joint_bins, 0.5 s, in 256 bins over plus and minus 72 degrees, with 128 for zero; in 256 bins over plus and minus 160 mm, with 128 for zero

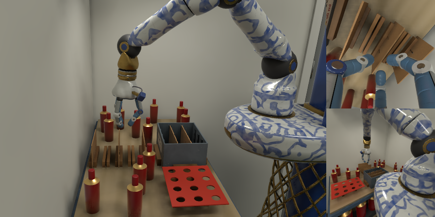R joints -28 47 -41 94 37 50 -27, 579 -5 150, 6 -2 -100, 100 0 6, 24, tips 0 -21 146, 17 10 147, -17 10 147. Torso joints 578. Base. Camera 583 880 485, -14 -94 -31, -99 14 4

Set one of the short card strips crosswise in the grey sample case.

142 150 131 85 132 141 137 43 128 128 128 128 128 128 128 128 128 128 128 128 128
